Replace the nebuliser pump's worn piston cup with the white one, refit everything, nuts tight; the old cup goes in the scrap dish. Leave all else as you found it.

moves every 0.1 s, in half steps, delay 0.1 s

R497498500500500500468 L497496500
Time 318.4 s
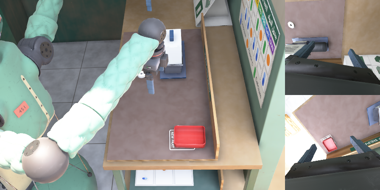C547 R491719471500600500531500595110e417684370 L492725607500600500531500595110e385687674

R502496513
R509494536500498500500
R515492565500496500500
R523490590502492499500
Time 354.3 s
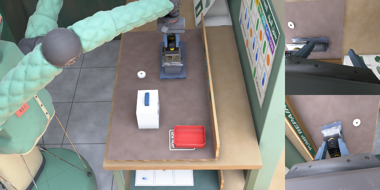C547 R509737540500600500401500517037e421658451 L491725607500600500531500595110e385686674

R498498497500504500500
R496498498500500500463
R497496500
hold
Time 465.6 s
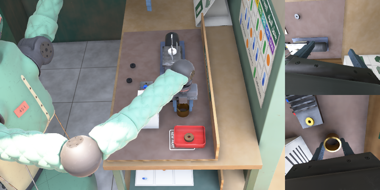C547 R516774481500600500600500495051e433704385 L492725607500600500531500595110e385687674

R497496500500500500490
R497496500500500500490
hold
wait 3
R497472502
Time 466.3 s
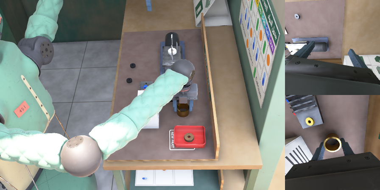C547 R516774481500600500600500495051e433704385 L492725607500600500531500595110e385687674

R497446510
R495420531e504468536
R492410550e509462553
R490410569e512462568
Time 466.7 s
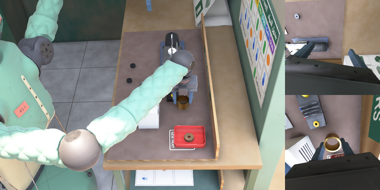C547 R516763485500600500600500495051e433700388 L492725607500600500531500595110e385687674

R490414579
R490422581
R489424587
R489430587
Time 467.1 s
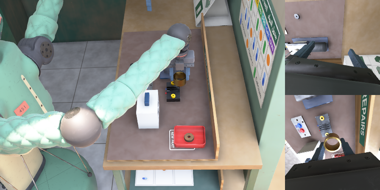C547 R514746502500600500600500495051e434691401 L492725607500600500531500595110e385687674

R488430593
R487434595
R489442597
R488446600
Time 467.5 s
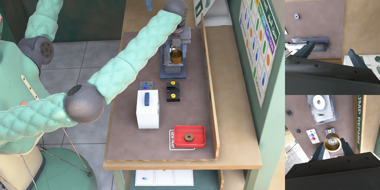C547 R512732522500600500600500495051e436685418 L492725607500600500531500595110e385687674

R487454598e504490611
R488466593
R488480583
R490500561
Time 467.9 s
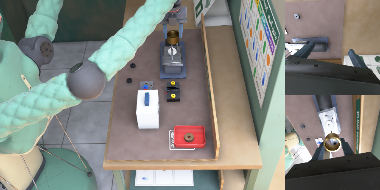C547 R511724542500600500600500495051e436681437 L492725607500600500531500595110e385686674

R494514536
R496518515502500499500
R496516505
R496510501
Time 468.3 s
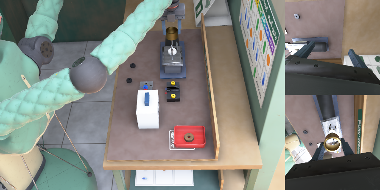C547 R510727550500600500600500495051e437682445 L492725607500600500531500595110e385686674

R496506501
R496504498
R498502497
R498500497
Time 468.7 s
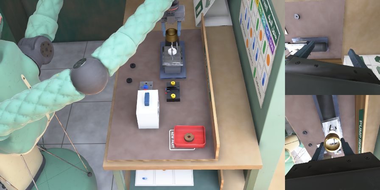C547 R510730550500600500600500495051e437684445 L491725607500600500531500595110e385686674

hold
hold
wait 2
R496518498
R496540498
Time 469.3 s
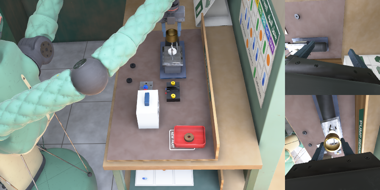C547 R510730550500600500600500495051e437684445 L492725607500600500531500595110e385686674

R498558497
R498562497
R496556498
R494544499
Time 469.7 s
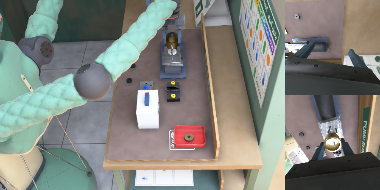C547 R510741549500600500600500495051e439689443 L492725607500600500531500595110e385686674

R497528500
R497520500
R496514498
R496512498
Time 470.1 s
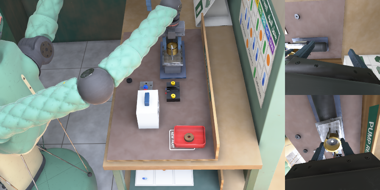C547 R510749550500600500600500495051e441692442 L492725607500600500531500595110e385686674

R499510498
R497510500
hold
hold
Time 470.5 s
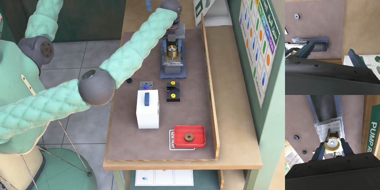C547 R510752550500600500600500495051e441694442 L492725607500600500531500595110e385686674

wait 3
R498498497500500500517
hold
hold
R497498500
hold
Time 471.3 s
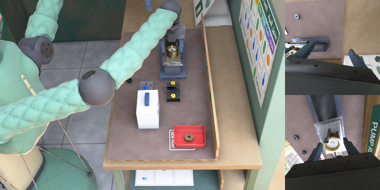C547 R510752550500600500600500495068e441694442 L492725607500600500531500595110e385686674

hold
R496484498
R496462498e495492521
R498442497500496500500e492484523
R496432498500490500500
